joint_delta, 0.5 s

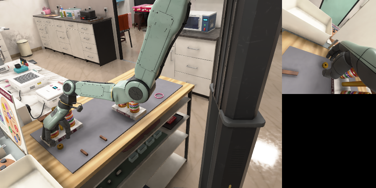R joints 16 15 73 32 -67 -61, 627 -42 70, 0 0 -100, 79 62 0, 48, tips 20 22 149, 31 90 150, 9 89 150, -13 48 80. Torso joints 838. Base. Camera 120 630 723, 12 -85 -51, -99 -10 -7

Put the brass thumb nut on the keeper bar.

R507595315560473289501t500500500m500499500r500500500
